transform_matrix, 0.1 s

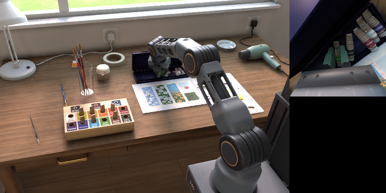R 106 -651 21, -24 -32 -92, -82 57 1, 17. Base. Camera 525 496 794, -23 -76 -61, -96 27 3
matrix: -0.523 -0.819 -0.236 0.106 -0.753 0.573 -0.324 -0.651 0.401 0.008 -0.916 0.021; gripper: 0.017
base: 0.000 0.000 0.000

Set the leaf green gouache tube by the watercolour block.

matrix: -0.509 -0.829 -0.230 0.108 -0.761 0.559 -0.329 -0.644 0.401 0.008 -0.916 0.038; gripper: 0.010
